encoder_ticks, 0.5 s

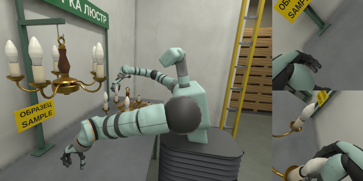R joints 102 72 -71 83 132 -75 4, 623 -219 210, -1 -1 -100, 64 77 -1, 28, tips 13 20 104, 20 61 105, 5 60 105. L joints 49 114 -53 108 104 -37 30, 498 481 87, 0 0 -100, -100 0 0, 45, tips 12 -10 104, 20 -68 105, 6 -68 105. Torso joints 154. Base. Camera 162 852 498, 25 -94 -24, -97 -26 2
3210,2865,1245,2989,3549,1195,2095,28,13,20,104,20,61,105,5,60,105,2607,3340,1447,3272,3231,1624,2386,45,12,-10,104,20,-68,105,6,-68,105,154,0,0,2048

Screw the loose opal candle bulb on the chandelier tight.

3405,2849,1010,3159,3212,1105,3075,13,14,36,99,19,51,103,5,50,102,2607,3338,1447,3271,3230,1623,2386,45,12,-11,104,20,-69,105,5,-68,105,154,0,0,2048
